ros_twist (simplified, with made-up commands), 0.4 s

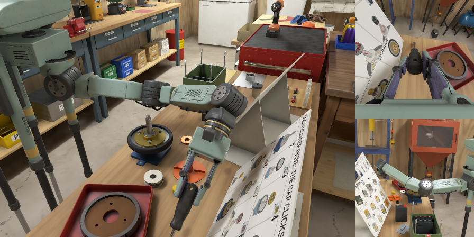R 785 -398 123, -27 -76 -59, -96 22 16, 32. Base. Camera 856 -794 570, -20 83 -53, 98 22 -2

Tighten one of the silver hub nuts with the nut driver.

twist: {linear: {x: -0.001, y: -0.004, z: 0.008}, angular: {x: -0.03, y: 0.01, z: 0.01}}
gripper: {position: 0.030}
cmd_vel: {linear: {x: 0.000, y: 0.000}, angular: {z: 0.000}}
